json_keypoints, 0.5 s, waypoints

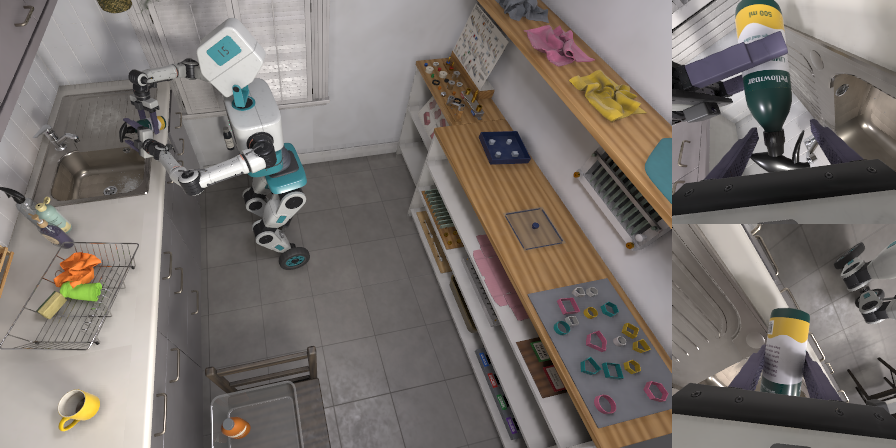R 517 -266 120, 16 15 -98, -67 74 1, 59. L 606 -213 177, 53 -85 -8, 31 28 -91, 96. Base. Camera 190 1360 1408, -22 -51 -83, -94 35 4
{"right": {"points": [498.0, -284.7, 237.1, 543.4, -295.3, 119.7, 490.2, -237.1, 120.4]}, "left": {"points": [542.4, -111.8, 186.4, 624.1, -196.9, 124.4, 587.6, -229.6, 229.5]}, "base": [0.0, 0.0, 0.000]}

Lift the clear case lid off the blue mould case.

{"right": {"points": [497.7, -284.5, 238.3, 539.6, -291.7, 120.8, 492.9, -240.6, 121.4]}, "left": {"points": [531.6, -97.6, 187.4, 617.8, -178.6, 114.3, 573.9, -218.5, 241.6]}}
